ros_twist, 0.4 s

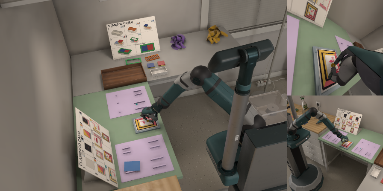R 501 431 37, 3 -1 -100, 71 71 2, 5, tips 18 32 107, 18 60 108, 6 44 69. Base. Camera -717 608 1360, 74 -10 -67, -21 -97 -9

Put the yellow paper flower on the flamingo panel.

twist: {linear: {x: 0.002, y: 0.000, z: -0.016}, angular: {x: 0.00, y: 0.00, z: 0.00}}
gripper: {position: 0.001}
thumb: {thumb_x: 0.000, thumb_y: 0.000, thumb_z: 0.000}
index: {index_x: 0.000, index_y: 0.000, index_z: 0.000}
middle: {middle_x: 0.000, middle_y: 0.000, middle_z: 0.000}
cmd_vel: {linear: {x: 0.001, y: 0.000}, angular: {z: 0.000}}
